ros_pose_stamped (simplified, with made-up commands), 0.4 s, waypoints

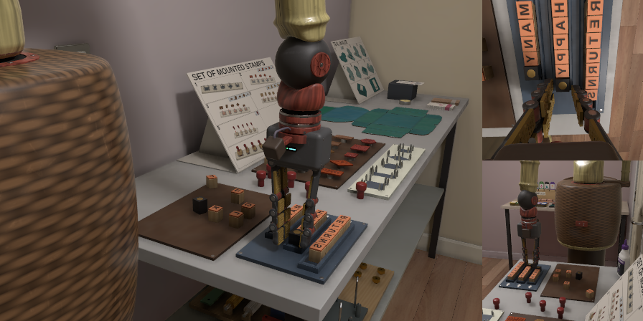R 450 -180 38, 0 1 -100, 5 -100 -1, 29. Camera -181 -488 395, 79 52 -32, 55 -84 1
pose: {position: {x: 0.4498, y: -0.1800, z: 0.0376}, orientation: {x: -1.000, y: -0.025, z: 0.002, w: 0.003}}
gripper: {position: 0.0293}

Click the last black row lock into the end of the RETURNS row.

pose: {position: {x: 0.4512, y: -0.1793, z: 0.0525}, orientation: {x: -1.000, y: -0.025, z: 0.002, w: 0.004}}
gripper: {position: 0.0261}
